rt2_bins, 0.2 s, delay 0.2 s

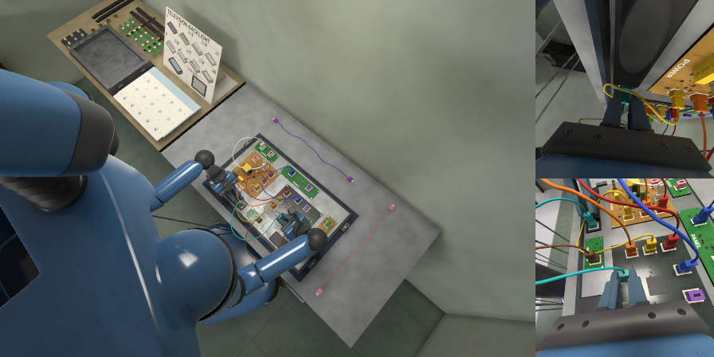R 357 -133 69, 1 72 -70, 100 0 1, 17. L 289 53 70, 1 -67 -74, 100 1 1, 17. Base. Camera 153 -341 1155, 24 32 -92, 71 -70 -6

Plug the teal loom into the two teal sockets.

0 128 128 124 128 128 128 255 128 128 124 128 128 128 255 128 128 128
